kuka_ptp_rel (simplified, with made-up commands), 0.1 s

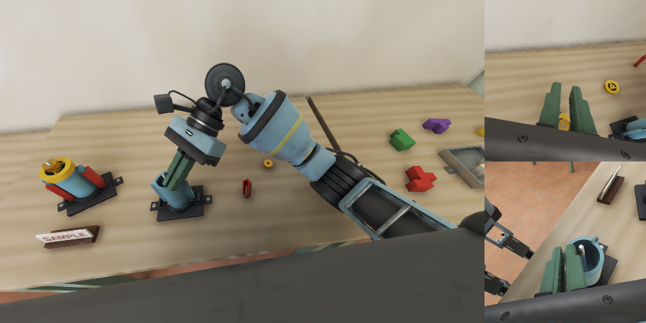R joints 81 3 -47 92 -84 97 -50, 383 101 129, -52 59 -61, 76 64 -3, 5. L joints 114 95 -70 128 -88 49 11, 477 369 257, 75 -36 -55, -43 -90 0, 13. Torso joints 409. Base. Head -8 54. Camera 185 -11 446, 58 -9 -81, -15 -99 0

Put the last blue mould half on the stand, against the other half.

R: PTP_REL {A1 -0.21, A2 0.08, A3 -0.13, A4 0.01, A5 -0.13, A6 -0.12, A7 -0.21}
R: GRIP(0.0)
